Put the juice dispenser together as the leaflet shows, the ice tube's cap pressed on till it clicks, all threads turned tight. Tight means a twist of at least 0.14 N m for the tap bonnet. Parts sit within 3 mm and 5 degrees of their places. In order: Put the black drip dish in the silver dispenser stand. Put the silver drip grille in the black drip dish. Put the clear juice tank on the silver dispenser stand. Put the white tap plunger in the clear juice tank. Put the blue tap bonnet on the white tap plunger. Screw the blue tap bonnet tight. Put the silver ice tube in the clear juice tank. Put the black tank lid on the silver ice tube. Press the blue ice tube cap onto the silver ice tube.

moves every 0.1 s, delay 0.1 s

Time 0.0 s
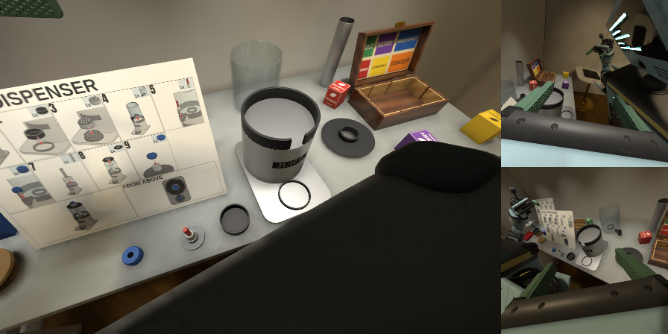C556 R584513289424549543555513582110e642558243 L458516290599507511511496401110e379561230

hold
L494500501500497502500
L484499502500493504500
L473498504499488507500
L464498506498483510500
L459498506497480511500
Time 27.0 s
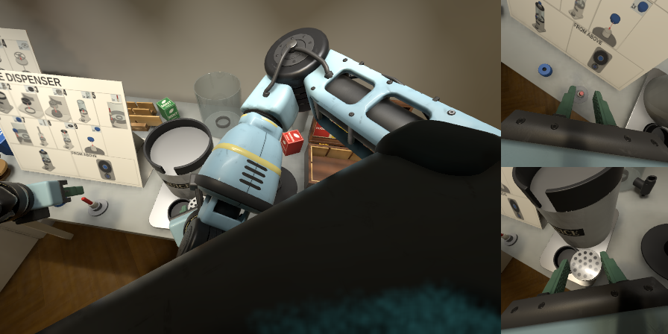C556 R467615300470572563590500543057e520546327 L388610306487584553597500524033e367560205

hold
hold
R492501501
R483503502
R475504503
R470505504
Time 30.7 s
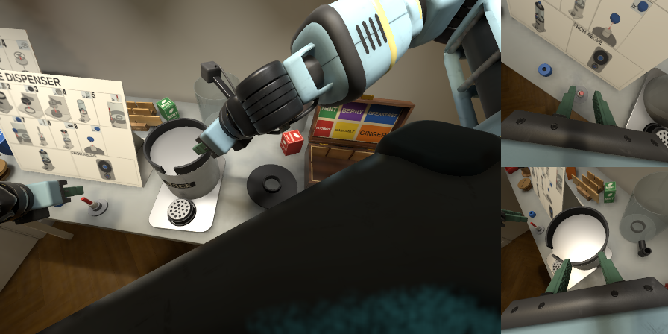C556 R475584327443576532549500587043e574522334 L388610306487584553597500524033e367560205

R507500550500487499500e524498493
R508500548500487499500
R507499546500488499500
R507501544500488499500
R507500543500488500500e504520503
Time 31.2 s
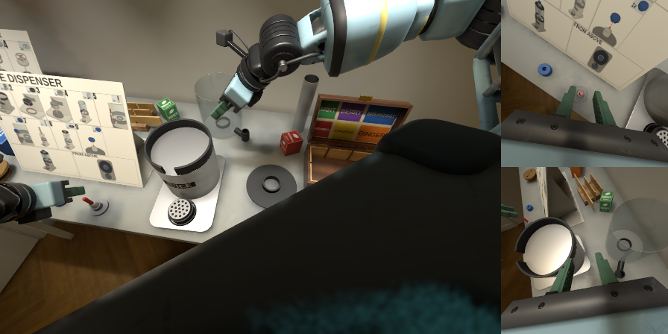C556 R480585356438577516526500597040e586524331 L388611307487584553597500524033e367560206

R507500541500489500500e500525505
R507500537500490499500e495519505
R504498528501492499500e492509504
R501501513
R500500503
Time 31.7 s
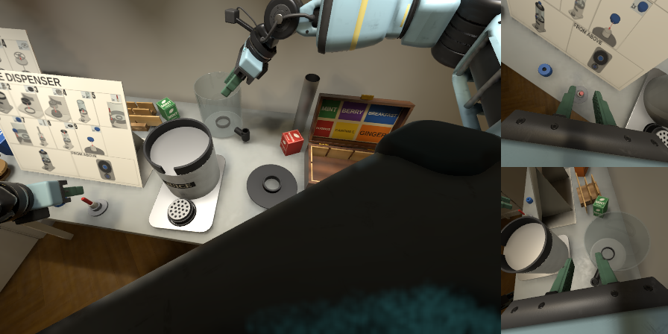C556 R483584372438578507511500599040e585531332 L389610306487584553597500524033e367560205

R500499500
hold
hold
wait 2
R492501501
R483503502
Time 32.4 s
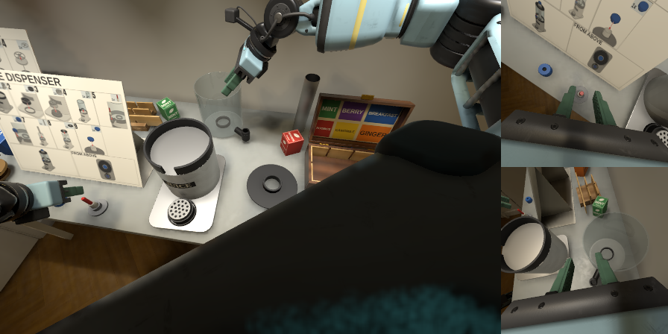C556 R483584373438578507511500599040e584531333 L388610306487584553597500524033e367560205

R474506502
R471509502
R476514502
R484520501
R493525501
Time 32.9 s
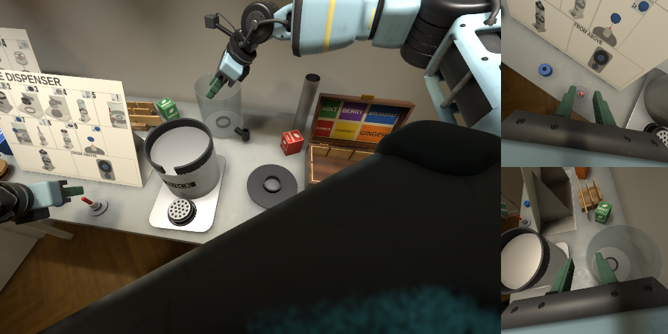C556 R470589374438578507511500599040e572534336 L389610306487584553597500524033e367560205

R498526500
R500522500
R500518500500500500460
R500511500e498503500
Re499499500
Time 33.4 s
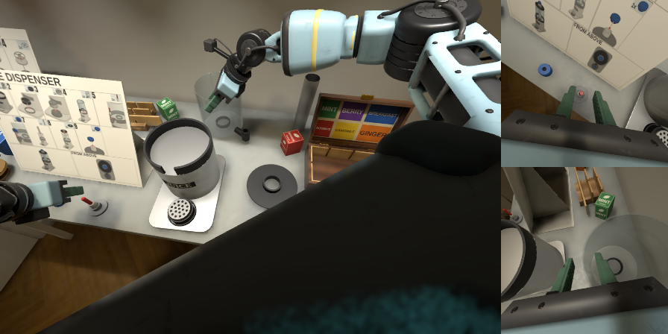C556 R469601374438578507511500599024e570539337 L389610306487584553597500524033e367560205

R500500500
hold
hold
R500490500
R500478499
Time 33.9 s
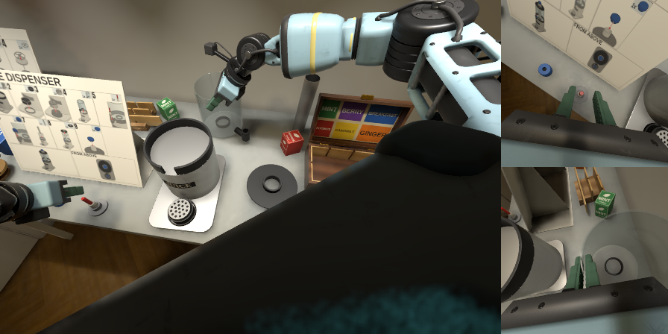C556 R469600374438578506511500599006e570538336 L389610306487584553597500524033e367560205

R498463498501503501500
R497454494501506501500
R494450491501510500500e501464495
R492451489501512500500e498460493
R492451487501513500500
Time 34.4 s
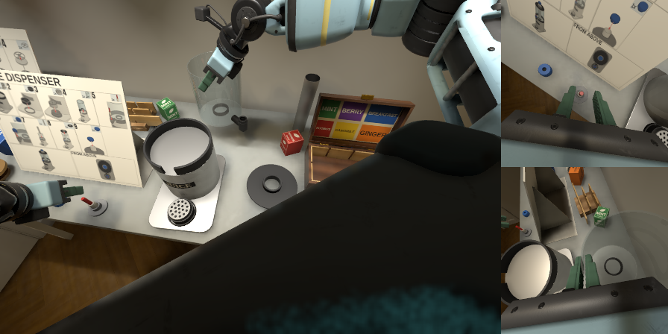C556 R466577370439578515525501597006e571523334 L388610306487584553597500524033e367560205

R493452487501513500500
R491454485501514500500
R488456482501515500500
R484461476501516500500
R481469470501516500500e475463482
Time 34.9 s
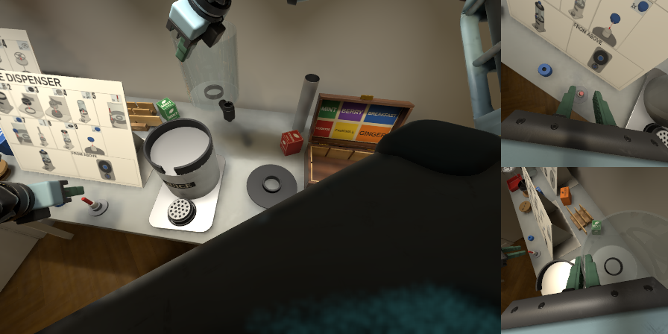C556 R460553361446578532552501586006e565504328 L388611307487584553597500524033e367560205

R478479465501516499500e469465480
R477488462501516499500e465476484
R475497460501515500500e463486488
R475504460501514500500
R475507460500513500500
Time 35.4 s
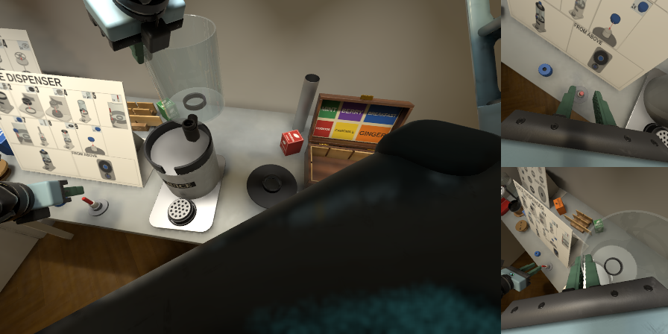C556 R448548343457578545573500569006e550493321 L388610307487584553597500524033e367560205

R476507461501512499500
R480505467501510499500
R485503475501507499500
R493502487501504499500
hold
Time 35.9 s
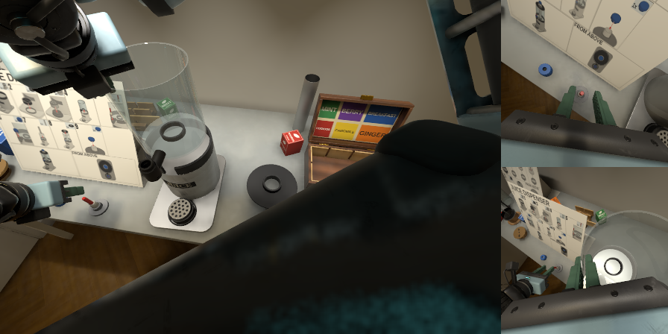C556 R437552325467578553585500553006e528489311 L388611307487584553597500524033e367560206

hold
R500499500
R500499499500500499500
R500499499
hold
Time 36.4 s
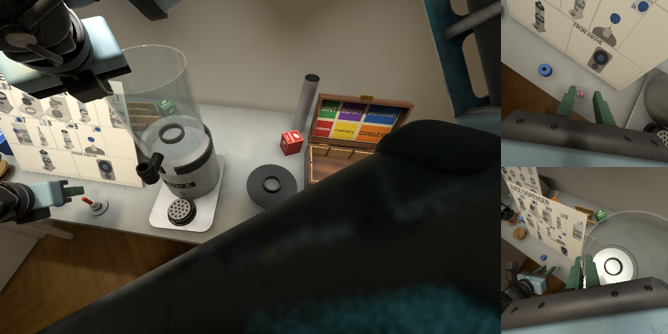C556 R437552325467578553585500553006e528489311 L388611307487584553597500524033e367560205

hold
R502502501
R504505501
R503508501e501500500
R502510500e498501499
R501511499e497502500
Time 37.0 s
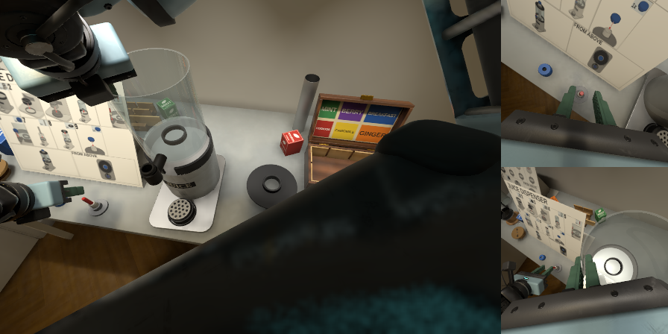C556 R438554326466578553585500553006e528489311 L388610306487584553597500524033e367560205

R500511499e496503501
R500511500e496503501
R501511499e496504501
R501511499e497504501
R500510499e497503501
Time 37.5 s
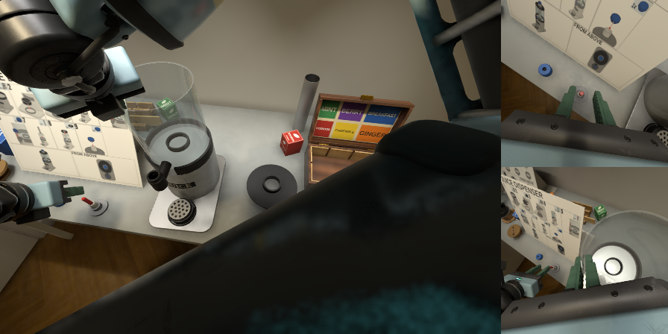C556 R438561325466578553585500553006e527491312 L388610306487584553597500524033e367560205

R500505499e498501500
Re500499499
hold
hold
R501500500499500500520
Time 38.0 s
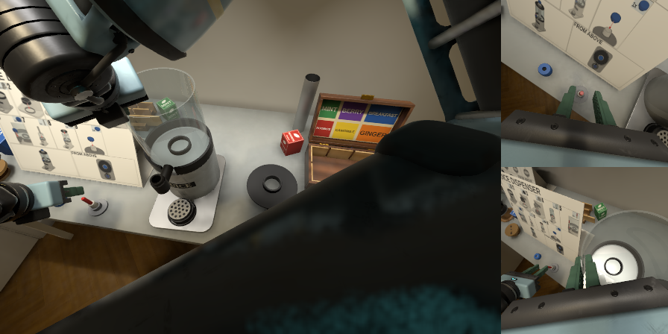C556 R438563325466577554584499553006e526492312 L389610306487584553597500524033e367560205

hold
R500501500
hold
hold
hold
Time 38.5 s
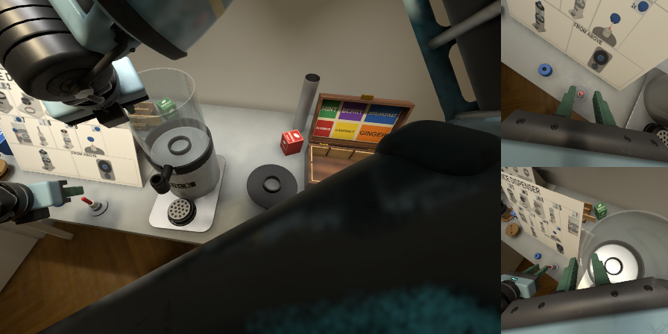C556 R438563325466578553584500553026e526492313 L388610306487584553597500524033e367560205

R500488500
R501475500
R505463502
R510459506500501500500
R523467515500502500500e530497511
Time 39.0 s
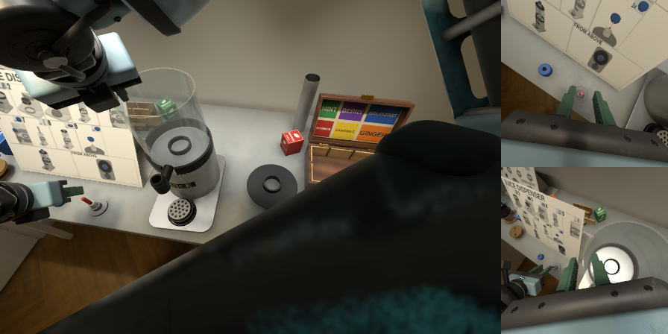C556 R439551326467578553585500553026e532487312 L389610306487584553597500524033e367560205

R537480522499502500500e540507522
R545491527499503499500e545512523
R546496528500503499539
R545503527499503499500
R544505526499503500500
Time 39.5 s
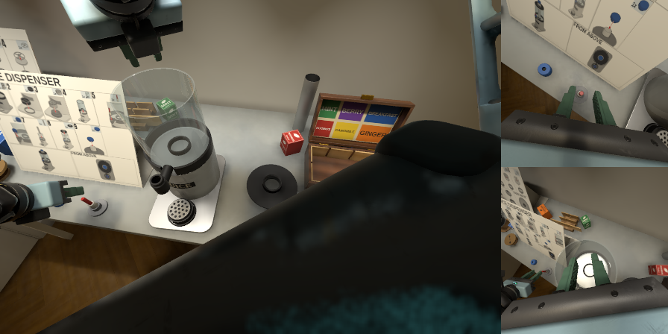C556 R461543338470579554587500549036e556492321 L389610306487584553597500524033e367560205

R544512526499503499500e542511507
R543516526500503499500e541512505
R542518525500503500500e540516504
R543520525499503499500
R543519525499503499500e540529505
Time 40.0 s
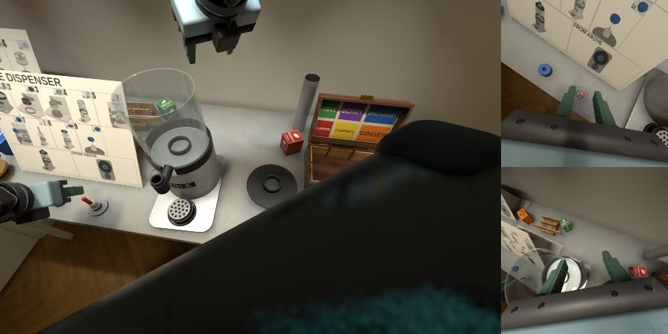C556 R483550351472579554589500545065e574498324 L388610307487584553597500524033e367560205

R542518525499503500500e539531503
R542520526499503500500e538528498
R542520525500503499500e534523494
R542519524500503499500e533521491
R541517524499503500500e531519489
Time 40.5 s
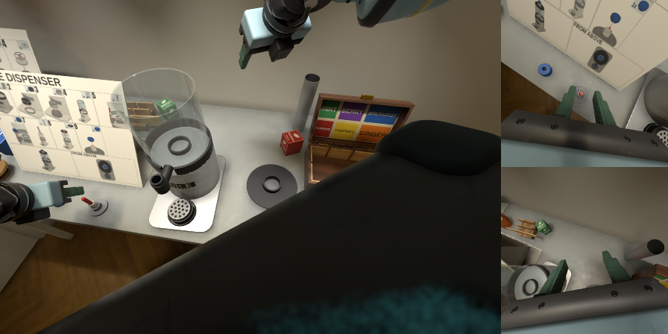C556 R509562366477580555592500540065e599516322 L388610307487584553597500524033e367560205

R536517522
R528513517500502500500
R516508509
R505501503
hold
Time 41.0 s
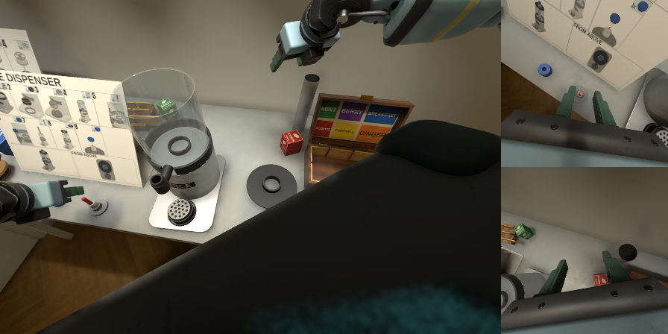C556 R523569374478581554593500537065e608522319 L388610307487584553597500524033e367560205

hold
L500508500
L500517500
L500524500
L499525500
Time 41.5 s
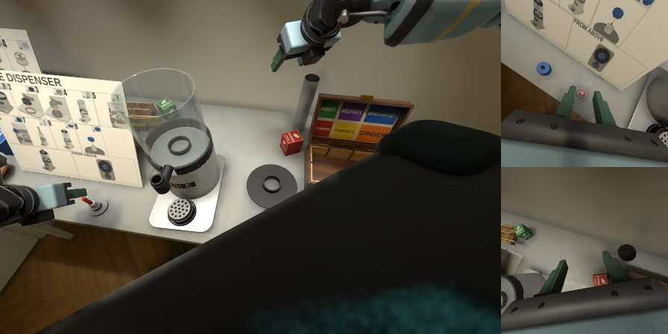C556 R523569374478581555593500537065e608522319 L388614307487584553597500524033e367562205

L499523500
L500519500500500500467
L500511500
L500505500
hold
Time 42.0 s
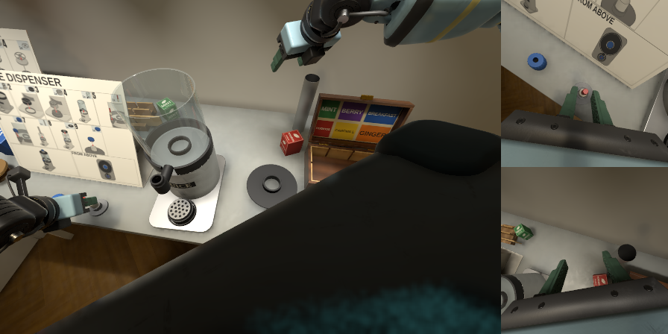C556 R523569374478581555593500537065e608522319 L388625307487584553597500524011e369566206

hold
hold
hold
hold
L500490499
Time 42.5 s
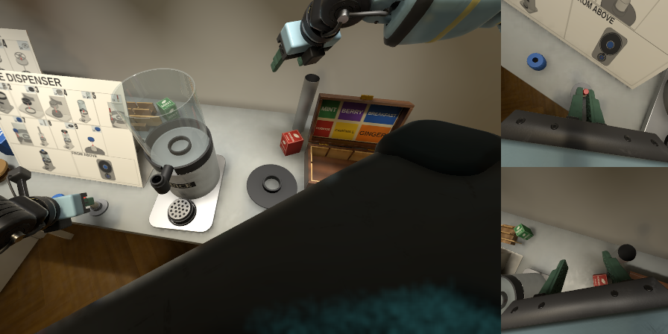C556 R523569374478581555593500537065e608522319 L388625307487584553597500524008e369566206

L501478499
L510467499500503500500
L520464496500507500500e496484500
L530464494500510500500e496484502
L536466493500511500500
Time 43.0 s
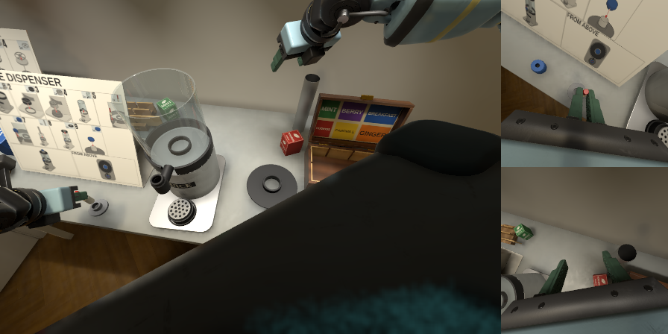C556 R523569374478581555593500537065e608522319 L393613306490584554598500519008e367561205

L540468493500512500500
L540467493500513500500
L540468493499513500500
L539468493499513500500
L539468493500513499500
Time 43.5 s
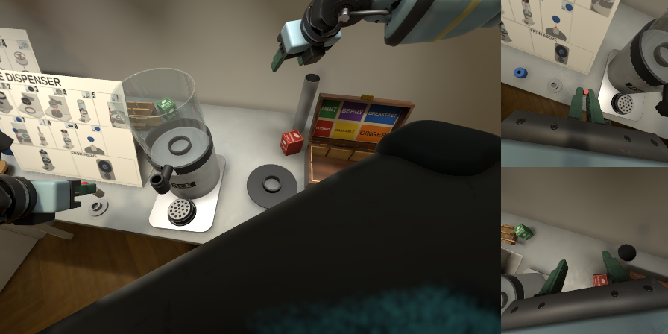C556 R523568374478581555593500537065e608522319 L416592301503584554600500494008e367554211

L539468492500513499500e503484519
L540468492500513500500
L539468493500512500500
L534472494500511500500
L527478495500509500500
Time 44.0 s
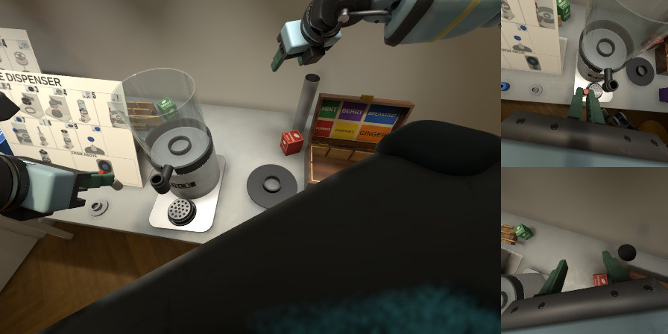C556 R523569374478581555593500537065e608522319 L437574297516584552596500471008e369546223

L516488497500505500500
L505495500
hold
hold
L500500500
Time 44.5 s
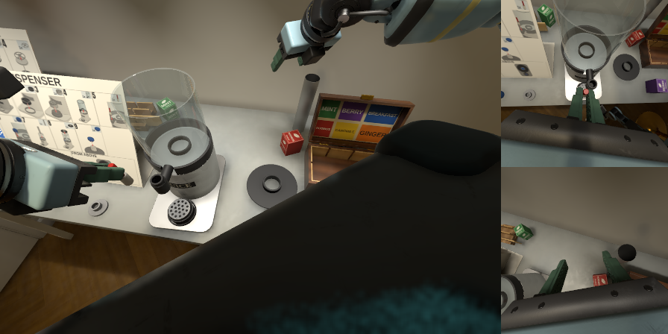C556 R523569374478581555593500537065e608522319 L443569296519584551593500464008e370545226

hold
hold
L507502504
L515504509
L519507512
L518510512500501500500
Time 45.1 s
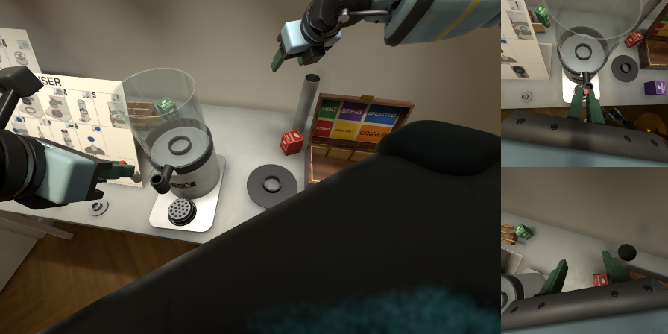C556 R523569374478581555593500537065e608522319 L449571299519584551593500464008e373545233

L512513508
L504515503e503505503
L500515500
L500515499
L500516500
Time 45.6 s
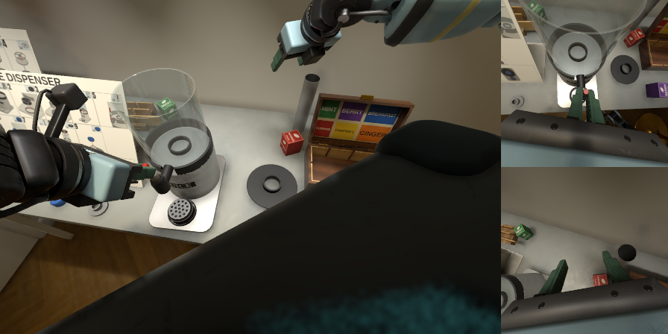C556 R523569374478581555593500537065e608522319 L452579301520584551593500464008e375549235

L500514501
L500508500
hold
hold
hold
L500500500499500500513
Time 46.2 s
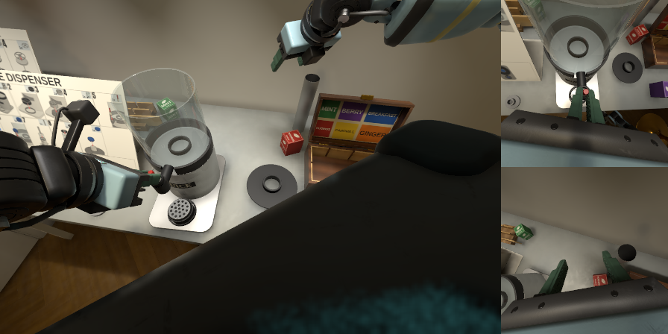C556 R523569374478581555593500537065e608522319 L452583301520584551593500464008e375552235

hold
hold
hold
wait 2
L500488500
L498476500501499500500
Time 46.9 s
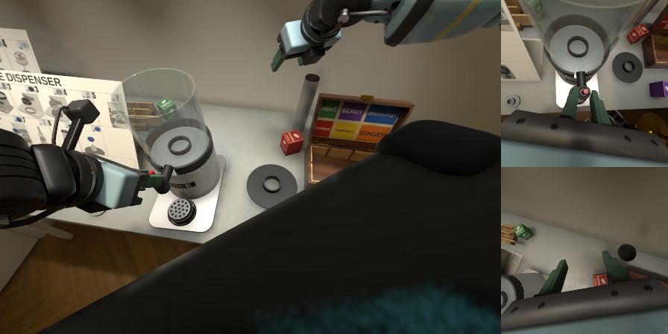C556 R523569374478581555593500537065e608522319 L452583301520584550593500464021e375551235

L488471497501497500500
L475473493500495500500
L461485491501492499500
L451500491502490499532e483499455
L448512493501489500500e485504454
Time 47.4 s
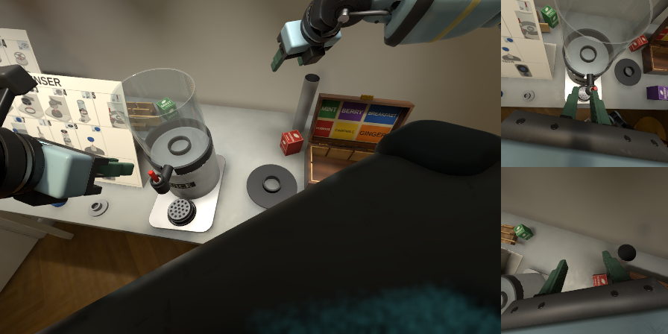C556 R523569374478581555593500537065e608522319 L441571299516583553596500471021e371546227

L449517497501488500500e489507457
L451522502502488500500
L452525506502488500500
L454530509501489500500
L457531511501489500500
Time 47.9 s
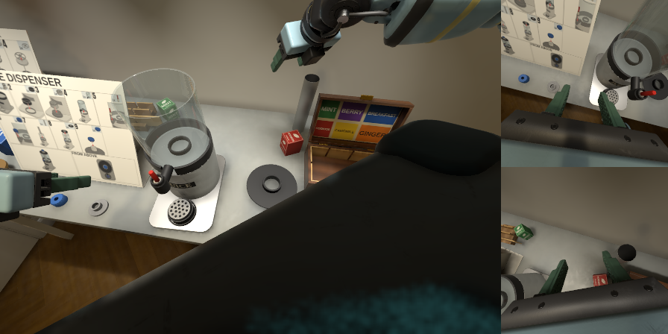C556 R523569374478581555593500537065e608522319 L411583299503582558600500495053e365551203

L458532511502489500500
L457532511502489500500
L457532511502489500500
L457531512502489501500
L457531512502489501500e501508502
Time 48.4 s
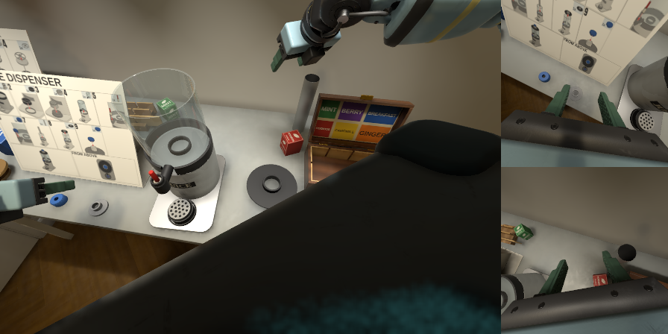C556 R523569374478581555593500537065e608522319 L387601305491580559599500515053e366558199

L458532512502489500500e502508505
L458531512502489500500
L459530512501489501500
L463529510501490501500
L470523509502492500500
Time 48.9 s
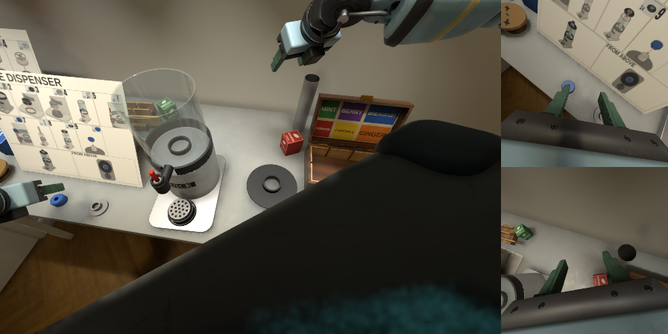C556 R523569374478581555593500537065e608522319 L364618311478579558594500535053e368563204

L483512506501495500500
L495503502
L500500501
hold
hold
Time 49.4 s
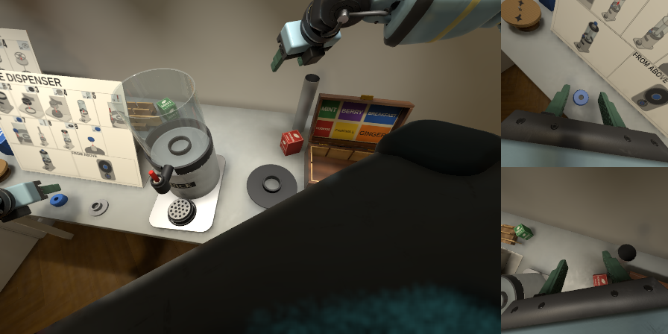C556 R523569374478581555593500537065e608522319 L357623313475578557591500541053e368565205

L500500500
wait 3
Le502508498
Le504516497
L500500501e506517498
Le506516498
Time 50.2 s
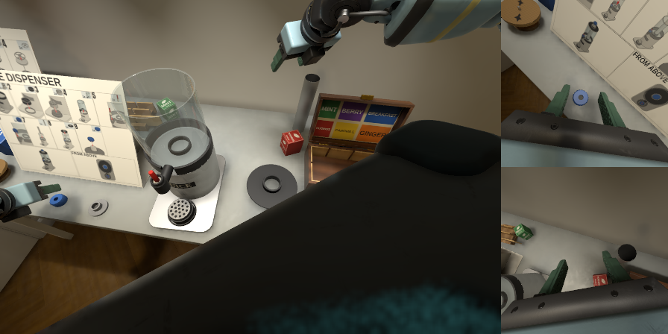C556 R523569374478581555593500537065e608522319 L358623313475578557591500540053e370570204

L499499500e507517498
L500501500500500501500e507518498
Le508517499
Le509518500
Le507514500
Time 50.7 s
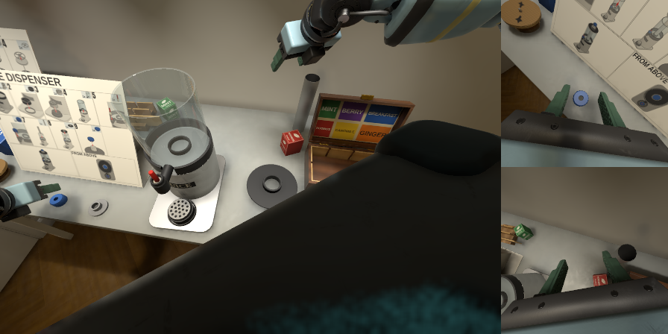C556 R523569374478581555593500537065e608522319 L358623313475578557591500540053e373578204

L500500500
R500500500
hold
hold
L499507500
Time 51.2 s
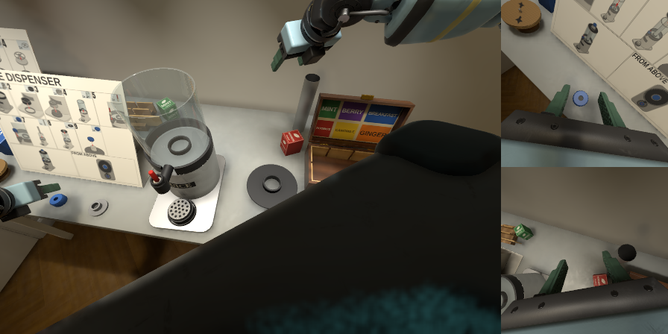C556 R523568374478581555593500537065e608522319 L358622313474578557591500541053e375581204

L499514500
L500519499
L500520499
L500519500
L500515500501500500478
